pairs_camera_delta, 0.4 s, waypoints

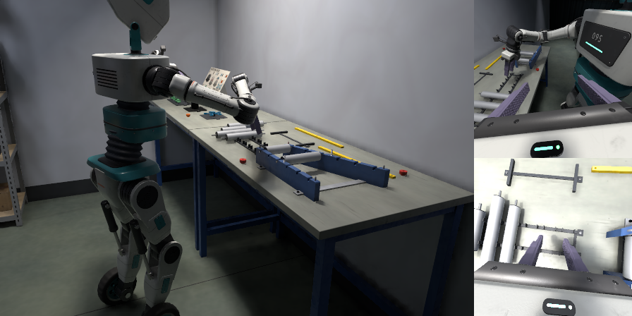R 93 -138 1751, 30 80 52, 40 39 -83, 52. L -315 -375 1789, 44 64 -62, -81 0 -58, 128. Base. Camera 523, 1 -95 -32

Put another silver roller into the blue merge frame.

R: position x=-57 y=-29 z=+143 rotation rx=+4.0 ry=-0.4 rz=+1.7 | L: position x=+0 y=+0 z=+0 rotation rx=+0.0 ry=+0.0 rz=-0.1
